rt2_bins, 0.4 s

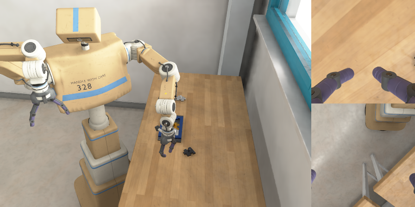R 304 -275 436, 0 0 -100, 0 100 0, 126, tips 0 -74 146, 0 74 147. L 479 205 108, 0 0 -100, -26 96 0, 25, tips 0 21 146, 0 -20 147. Base. Camera 1282 -319 1186, -68 39 -62, 50 86 -1

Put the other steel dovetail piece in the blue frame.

0 128 128 128 128 128 128 0 128 128 128 128 128 128 123 177 119 128 128 125 204 128 128 128 128 128 128 128 128 128
